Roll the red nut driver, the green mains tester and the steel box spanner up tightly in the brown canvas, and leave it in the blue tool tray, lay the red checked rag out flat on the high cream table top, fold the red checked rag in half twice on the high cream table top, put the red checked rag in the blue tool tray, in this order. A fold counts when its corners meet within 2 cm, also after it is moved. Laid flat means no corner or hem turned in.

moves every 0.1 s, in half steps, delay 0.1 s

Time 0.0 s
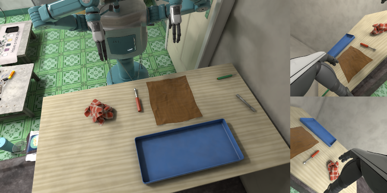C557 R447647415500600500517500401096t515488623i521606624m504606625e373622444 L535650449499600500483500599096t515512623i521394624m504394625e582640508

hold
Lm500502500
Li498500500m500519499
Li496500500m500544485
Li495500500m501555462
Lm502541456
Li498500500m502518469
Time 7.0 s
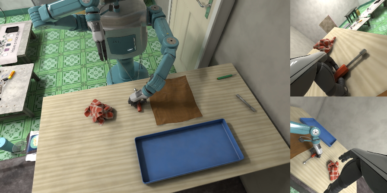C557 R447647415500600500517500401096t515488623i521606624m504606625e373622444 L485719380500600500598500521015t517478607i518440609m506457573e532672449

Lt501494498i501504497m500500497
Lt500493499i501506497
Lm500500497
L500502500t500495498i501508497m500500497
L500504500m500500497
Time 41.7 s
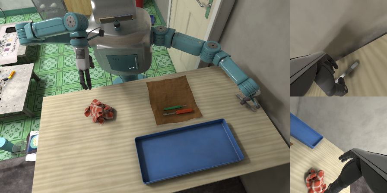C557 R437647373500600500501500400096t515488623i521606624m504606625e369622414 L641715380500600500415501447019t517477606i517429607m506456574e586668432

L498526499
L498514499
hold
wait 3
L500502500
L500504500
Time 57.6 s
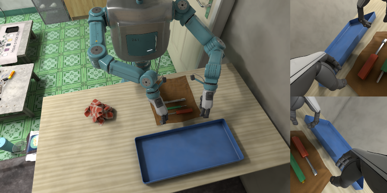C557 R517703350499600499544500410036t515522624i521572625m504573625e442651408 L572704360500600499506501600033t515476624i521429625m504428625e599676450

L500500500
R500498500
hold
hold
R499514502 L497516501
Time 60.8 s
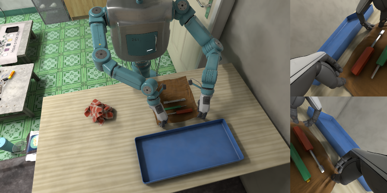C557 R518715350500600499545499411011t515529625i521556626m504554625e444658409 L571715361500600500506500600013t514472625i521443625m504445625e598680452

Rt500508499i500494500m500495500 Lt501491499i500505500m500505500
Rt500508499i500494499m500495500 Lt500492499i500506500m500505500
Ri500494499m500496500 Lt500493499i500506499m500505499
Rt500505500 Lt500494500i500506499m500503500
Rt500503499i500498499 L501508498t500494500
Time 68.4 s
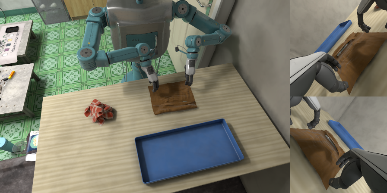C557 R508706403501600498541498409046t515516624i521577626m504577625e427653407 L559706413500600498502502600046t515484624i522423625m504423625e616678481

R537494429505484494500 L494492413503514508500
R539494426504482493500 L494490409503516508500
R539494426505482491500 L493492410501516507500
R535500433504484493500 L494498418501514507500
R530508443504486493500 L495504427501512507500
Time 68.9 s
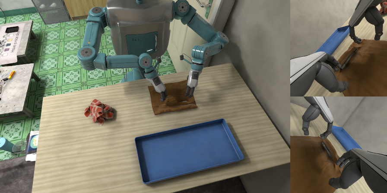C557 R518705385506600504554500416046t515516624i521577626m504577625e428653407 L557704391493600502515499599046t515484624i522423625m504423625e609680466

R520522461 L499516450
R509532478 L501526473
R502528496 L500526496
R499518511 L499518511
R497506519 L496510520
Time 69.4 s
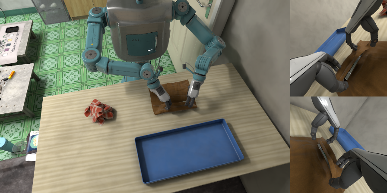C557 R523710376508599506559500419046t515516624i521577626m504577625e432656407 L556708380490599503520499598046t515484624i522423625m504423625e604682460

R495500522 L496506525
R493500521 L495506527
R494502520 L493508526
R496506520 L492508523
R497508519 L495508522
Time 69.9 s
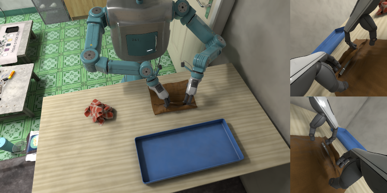C557 R521711381508599506559500419046t515516624i521577626m504577625e430657407 L555710386490599502520500598046t515484624i522423625m504423625e606684465

R495508518 L498508521
R495512518 L496510520e512498515
R496514520 L496514520
R496512520 L496516520
R495510522 L497518523m500498502
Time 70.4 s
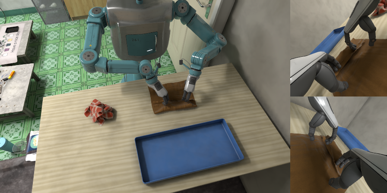C557 R520713386509599506559500419046t515516624i521577626m504577625e428659407 L554711391490600501520501598045t515484624i522423625m504424624e608683469

R491504522499502502500 L500508525500498500500
R481492533497510505500 L509494539497492496500
R472484544496518507500 L517484554497486492500
R466478548494522508500 L521478563498484490500m500501499
R465476549494524508500 L520478565498484490500
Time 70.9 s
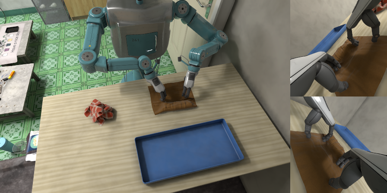C557 R516712395506600503552500415046t515516624i521577626m504577625e427658407 L556712402494600500513501599046t515484624i522423625m504422626e613682477

R466478548494522508500 L520478560498484490500
R471480543494518508500 L519482555499486493500
R482488526497512505500 L512488533500492496500
hold
L500500500
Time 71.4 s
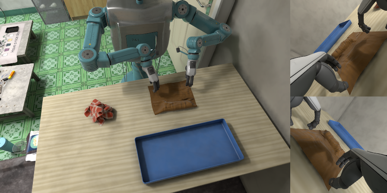C557 R508707405501600498538497408046t515516624i521577626m504577625e428656407 L560707414500600498502502600046t515484624i522423625m504423625e617677484

hold
hold
R500514500 L500516500
R500530500 L500530500
R500538500e500528504 L500538500
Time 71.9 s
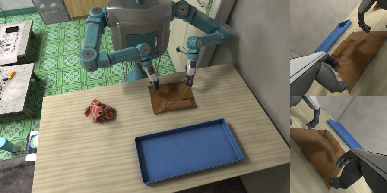C557 R508708405500600498538498408046t515516624i521577626m504577625e428656407 L560708414500600498503502600046t515484624i522423625m504423625e617677484

R500534500 L500534500
R500522500 L500522500
L500508500
hold
hold
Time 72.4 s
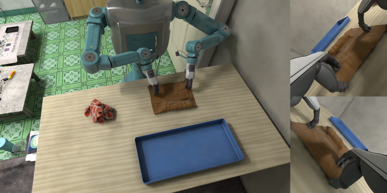C557 R509715405500600498538498408046t515516624i521577626m504577625e428661408 L560715414500600498503502600046t515484624i522423625m504423625e617679486

R500502500
R500504500 L500504500
R500506500 L500506500
L500508500
Rt500505500i500494500m500495500 Lt500495500i500505500m500504500
R502506496 L500508496t500496500
R501506494t500505500i500494500m500495500 L501506494t500496500i500505500m500504500
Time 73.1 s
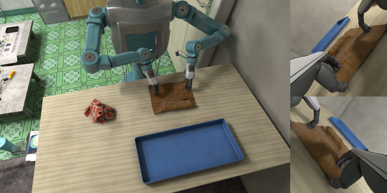C557 R509715405500600498538498408043t515517624i521574626m504575625e428661408 L560715414500600499503501600043t515483624i522425625m504425625e617679486

R503506490i500494500m500495500 L500506491t500495500i500505500m500504500
R503506490t500505500i500494500m500495500 L500506491m500504500
R502506492t500506500i500494500m500495500 L500506491i500504500m500504500
R502506492i500494500m500495500 Lt501495500i500504500m500504500
R503506490t501507500i500494500m500495500 L502508492t501495500i500504500m500504500
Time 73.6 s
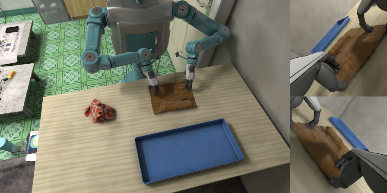C557 R509715404500600499538499408034t514517625i521565626m504567625e429660408 L560715413500600499503501600035t514481624i522432625m504431625e616680485

R503506490t501508500i500494500m500495500 L500506491t501494500i500505500m500504500
R502506492i500494500m500495500 L500506491i500505500m500504500
R502508492t500509499i500493499m500495500 L500508491t500494500i500505500m500504500
R503506490t500509499i500493499m500495500 Lt500494500i500505500m500504500
R503506490t500509499i500494500m500495500 L501508494t500493500i500505500m500504500
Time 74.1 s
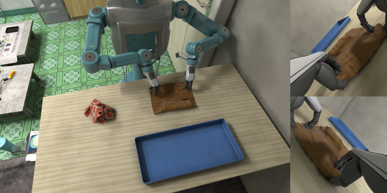C557 R510715402500600499538499408020t515522625i521555625m504559625e429660408 L560715411500600499503501600024t515478625i522439625m504437625e615681484

R503506490t500508500i500496500m500495500 L502508492t501493500i500505500m500504500
R502506492t501507500i500494499m500495500 L500508491t501492499i500505500m500504500
R502508492t501508500m500495500 L500508491t501492499i500505500m500504500
R503508490t501509499m500495500 L500506491t500493500i500506500m500505501
R503506490t500510499m500494500 L500506491t500494500i500506499m500505500
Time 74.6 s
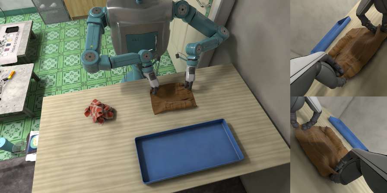C557 R510715401500600499538499408007t515528625i522547625m504552626e429660408 L560715410500600499503501600010t515470624i522447626m504443625e615681482

R502506492t500510499 Lt500494500i500506499m500505500
R501506494t500509499 L502508496t500493500m500506500
R501500494t500509499 L502502496t500493500m500505500
R500492491t500510499 L504492493t500492500m500505500
R501484489500500500500t500507498i499497499m500498499 L503486490t500491499
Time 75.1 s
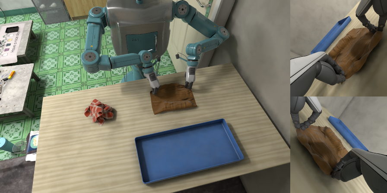C557 R511715399500600498538498408000t515535626i522549625m504548626e429660408 L560715408500600499503501600000t515465626i522452625m504451626e614682482

R501480489t500511497i499493498m500496498 L501482489t501491497i499503499m500503498
R501482489t501514495i498490496m500494497 L501480489500500500500t501488496i499505498m500505497
R501482489502500501500t501515495 L503480490t501485495i498508497m500506497
R502484492m501495497 L502484492t501486495
R502490496 Lm501506497
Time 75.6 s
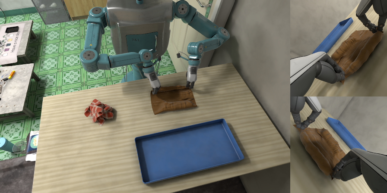C557 R511710397500600499538499408000t515536625i521549625m503547626e429657407 L561710406500600499503501600000t515460625i521452625m503451627e614681479

hold
hold
hold
R503480486 L504478484
R506460467 L508458463
R510450447 L511450440
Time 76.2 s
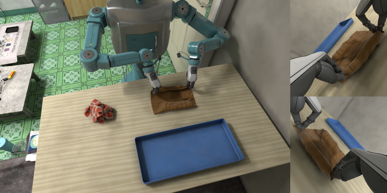C557 R511708395500600499538499408000t515536625i521549625m504547626e429655407 L561708405500600499503501600000t515461625i520453625m504451627e614680477

R512456434500502500500 L514456426502498501500
R514470422500504500500 L515468415
R516486418500504500500 L515484411503496499500
R515500420504504500500 L515500411503496499500
R515510424506502501500 L515512415504496500500
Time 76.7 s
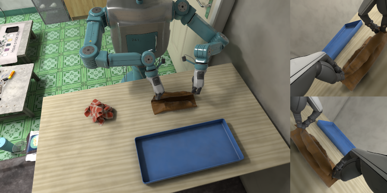C557 R515699378499600500536500407000t515536625i521549625m504547626e432650407 L565698385500600501501499600000t515461625i520452625m504451627e607678462

R513524432509502500500 L516526422508498502500
R511532440511500501500 L515534429511500501500
R507538452511500501500 L509538444511500501500
R505538464508500502500 L506538458508500502500
R504540475506500501500 L506540471506500501500
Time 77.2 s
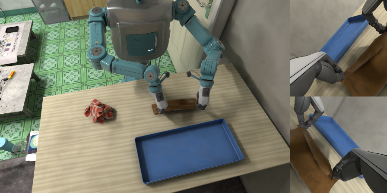C557 R518705362498600509535509407000t515536625i521549625m504547626e441652408 L568704366498600509499491600000t515461625i520452625m504451627e597677449

R504538480506500501500 L505538478506500501500
R502524488 L503526486
hold
hold
hold
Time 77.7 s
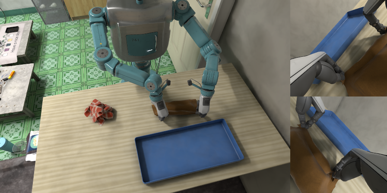C557 R518712357497599513535514407000t515536625i521549625m504547626e447656409 L569712361497599514500486599000t515461625i520452625m504451627e593678446

hold
hold
R501502498496502500500 L500502500496496498500t501487496
R502504496492504498500t501510497i500496499m500501499 L498504499492494498500t501492497i500501499m500501498
R502506496490506497500t500500498i501510501m500511500 L499506497489494499500t500503499i501491501m500490500
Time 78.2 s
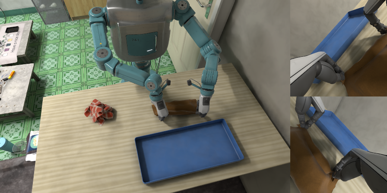C557 R518712357498599511534511407000t515536625i521549625m504548626e446656409 L569712361498599512498488599000t515461625i520452625m504451627e593678446

R502506496489506499500t500494499i500515500m500514500 L500504496488494498500t500510499i500486501m500490497
R503506495489504499500t500491500i500516501m500513500 L500506496488494496500t500511500i500486501m500486499
R503504495488504498500i500510500m500509500 L497506496488494496500i500490500
R502504488488504498500t500497500i500503500 L499506493488494498500
R503504481486502497500i500500499 L501504489488496498500
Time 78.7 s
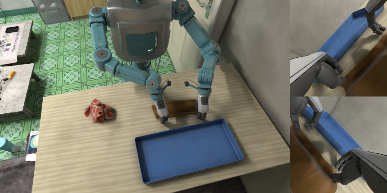C557 R519713355500600501530501405021t515529625i521565626m504564625e445657409 L569713360500600501492499600019t515471624i521436626m504436625e594681449

R505504473484502496500 L503504486486498497500
R507504470484500496500 L504502484484500496500
R509502466483500498500 L504504484481500497500
R509500466483500498500 L505500482481500497500
R508494472484500496500 L503492486484500496500e508500506
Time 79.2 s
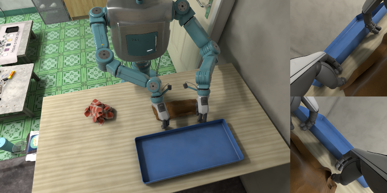C557 R521714347502599487529487405021t515529624i521565625m504565625e447658409 L570714356502599487491513599021t515471624i521435625m504436625e595684451

R504482480486500497500 L501482489488500498500
R499460493 L498462499m500498501
R490444506t500497500i500503500m500502500 L492446511t500503500i500497500m500495501
R467442519t500491500i500508500m500508500 L479452523503498499500t500508500i500492500m500491500
R445452528503500499500t500486500i500513500m500513500 L464470531506496501500t500513500i500487500m500487500
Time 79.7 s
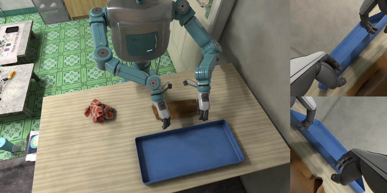C557 R520705345503598479529479407024t515528624i521567625m504566625e446655409 L569705355504598480491521597024t515473624i521434625m504433625e597682452

R428460530t500483500i500516500m500516500 L450488535510496503500t500517500i500484500m500484500
R421466531503500499500t500482500i500517500m500517500 L446498539510496503500t500518500i500482500m500483500
R417470533503498499500t500484500i500515500m500516500 L443502540511496501500t500516500i500484500m500485500
R415470532504498500500i500510500e407490510 L443502540512496502500
R415470532504500500500e408490515 L442500537512496504500
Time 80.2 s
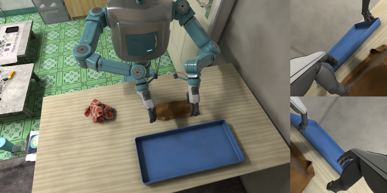C557 R501695353505598481530480407072t515503625i521590625m504591626e424649407 L556703365503599488487513598072t515497625i521409626m504409625e594683450

R415472532504500500500 L442500537510496503500i500499500
R423474530 L448502534510496503500
R435476525 L457500530508496502500
R463486514 L475500518
R486496506503500499500
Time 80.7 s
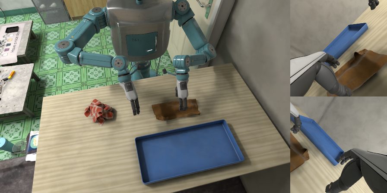C557 R482688360505598482530482406078t515500624i521593625m504594626e402646412 L543703374501600496484504599078t515500624i521407626m504407625e588685447

L500502500502500501500
hold
hold
R524508506513502500500 L508498497508506506500
R548516512525502500500 L515498497519510512500
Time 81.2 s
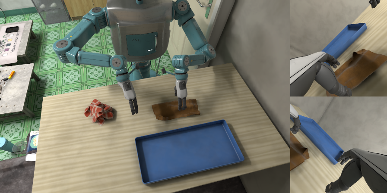C557 R482689361505599484529483406078t515500624i521593625m504594626e401646413 L542704375500600497484503599078t515500624i521407626m504407625e587685446

R566522517532502499500 L522498496523514517500
R568524520537502499500 L524498497524516519500
R570526521537504499500 L524496497526516520500
R571526519537504499500 L524498497526514520500
R571526519537504499500 L522500496526516520500
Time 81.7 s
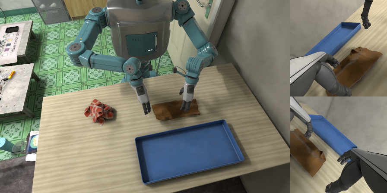C557 R500695367506598518526516405078t515500624i521593625m504594626e422647407 L548703375484596522500478598078t515500624i521407626m504407625e589681445

R568526520537502499500 L522500496524516519500
R560530518534502500500 L518504496522514518500
R552532514528502499500 L514510498519512515500
R534536509516502499500 L510522498511508508500
R516538504 L507530499
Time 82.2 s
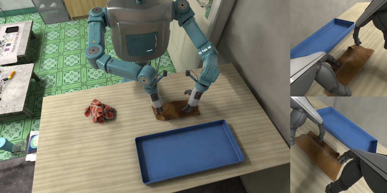C557 R514702372507590543525540412078t515500624i521593625m504594626e438651407 L552704375475588540515462592078t515500624i521407626m504407625e588678442

R505536496 L504534497
R500530491 L503530495
R500522487 L503520490
R500512482 L503508486
R498506478 L503504481
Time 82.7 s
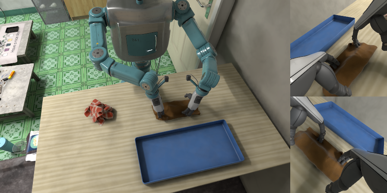C557 R516709370507590544525541412078t515500624i521593625m504594626e442655408 L553710373474588541515462591077t515500624i521407626m504409625e587680442

R497506476 L504504480m500497500
R498504474 L504504480
R499502472 L507504479m499495500
R497502471 L505504478
R497502471 L505504478m499494501
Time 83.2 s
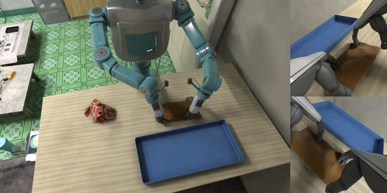C557 R515710364508590544525541412078t515500624i521593625m504593625e446655409 L554711368474588540515462591076t515500624i521407626m505410625e584677439

R497502471 L506502476m499493501
R497502471 L506504476m499493501
R497502471 L508504477m499492500
R498500474 L506502480
R492486485496500498500m500502500 L503488490498498499500m499492500
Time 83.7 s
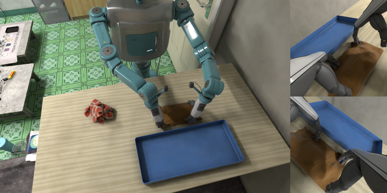C557 R514710357508590544525541412078t515500624i521593625m504592625e454654411 L555710362474588540515463591077t515500624i521407626m504408625e580672435

R483470498494500499500m500503499 L498474504496498498500m499493500
R472456510490500497500m500501500 L493458514492500498500m500498500
R466450518488500498500m500499500 L489456521488500496500m500504500e532508521
R447454524482500500500 L485470524486494493500m501505500
R428460525475498500500m500499500 L483486523482488486500
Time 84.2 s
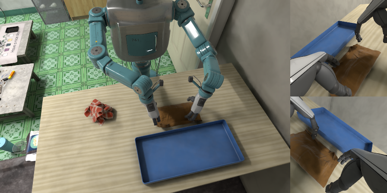C557 R508701358509593536525533409078t515500624i521593625m504594625e442651407 L554703364477591534513469594079t515500624i521407626m504404625e583672437

R413466529470496500500 L479496523480484483500
R410468530468496501500 L475500523480484483500m500501500
R409470531469496504500 L472504524480484483500
R409470531469496504500 L474506525480484483500
R409470531470496502500 L471506525480486483500
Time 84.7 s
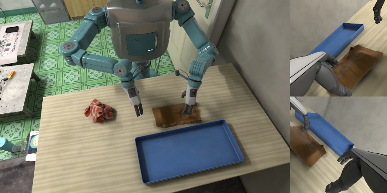C557 R485693364507599508527506404078t515500624i521593625m504593625e409646410 L548702369488598514496486599078t515500624i521407626m504406625e589679443

R410472530470496502500 L472504524480486483500
R419474525474496502500 L475502521481486485500
R435478520478498502500 L479504518486488488500
R464488513487498502500 L487504511492494494500
R486496504
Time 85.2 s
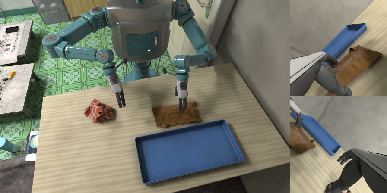C557 R464686370506598483530482406078t515500624i521593625m504593625e384645423 L542703375500600496484504599078t515500624i521407626m504406625e588685446

hold
hold
hold
L504514488
L508530477
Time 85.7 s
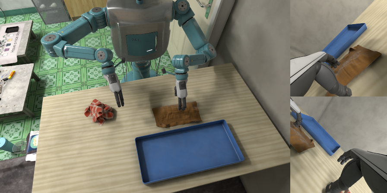C557 R464686370505599484530483406078t515500624i521593625m504593625e384645423 L542704374500600496484504599078t515500624i521407626m504406625e588685446

L506538476
L505538482
L503536490
L502532496
L500520500
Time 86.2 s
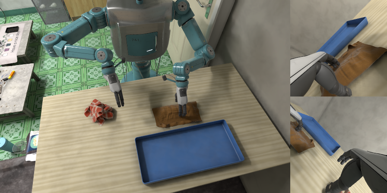C557 R464686370505599484530483406078t515500624i521593625m504593625e384645423 L544713370500600497484503599078t515500624i521407626m504406625e587687447

L500508500
hold
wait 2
L500502500
L500504500
L500504500
